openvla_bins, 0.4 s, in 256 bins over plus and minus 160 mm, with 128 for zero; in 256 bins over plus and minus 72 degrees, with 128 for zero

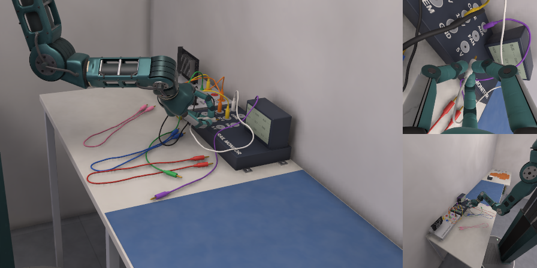R 15 -43 1410, 68 43 60, 68 -4 -73, 8, tips 0 -12 152, 11 6 150, -10 6 152. Base. Camera 677, 6 -89 -45

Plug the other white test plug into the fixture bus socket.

126 71 108 100 122 92 0 128 128 128 127 128 128 128 128 128 128 128 128
